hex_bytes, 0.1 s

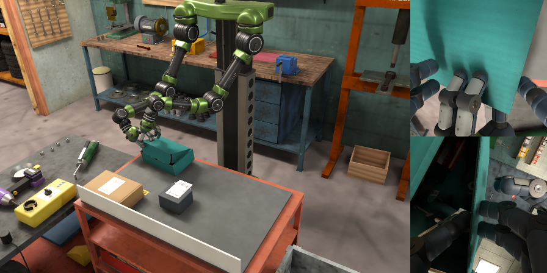R -341 1005 1637, 90 19 -39, 33 -88 34, 2, tips 0 -14 145, 12 7 143, -12 3 142. L -343 996 1631, -4 97 26, -67 17 -72, 78, tips 0 47 146, 12 -48 146, -12 -48 146. Base. Camera 1968, -2 52 86, 100 4 0

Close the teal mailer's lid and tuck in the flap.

7FC8027FC7FD7FA805FFF8008008008008008008008008007FE804802800800800808800800800800800800800800800800800800
